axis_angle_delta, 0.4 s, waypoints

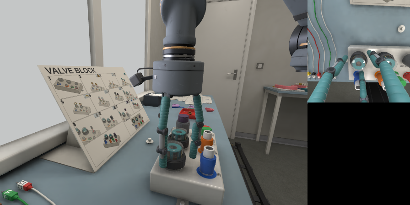R 537 226 84, -1 0 -100, 68 -73 0, 74. Camera 496 542 269, 27 -94 -22, -96 -28 3

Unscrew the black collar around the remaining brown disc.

position: 0.0 0.0 -0.9; rotation: 0.00 0.00 1.00 0.5
